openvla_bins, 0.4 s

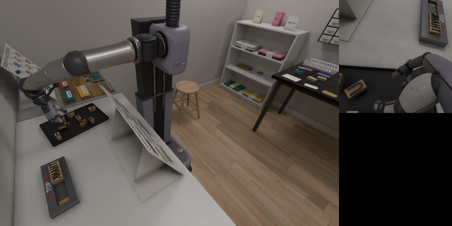R -503 26 787, 31 39 87, 31 82 -48, 29, tips 13 10 104, 13 68 105, 5 36 62, -9 34 55. Base. Camera 1416, 4 -78 -63

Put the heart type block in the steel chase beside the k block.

130 108 153 127 88 84 94 128 128 128 128 128 128 128 128 128 128 128 128 128 128 128
